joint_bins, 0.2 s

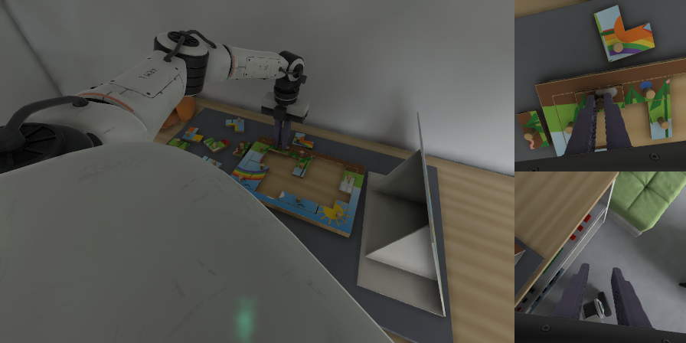R joints 102 63 -73 132 -82 109 98, 360 -271 305, 22 -12 -97, -49 -87 0, 34. L joints 82 54 -102 51 -82 73 24, 530 521 48, 0 0 -100, 47 -88 0, 12. Torso joints 381. Base. Head 55 47. Camera 116 65 570, 39 56 -73, 82 -57 0

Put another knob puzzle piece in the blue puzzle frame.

128 128 128 128 128 128 128 68 126 127 128 125 129 127 127 0 128 128 128 128 128 128
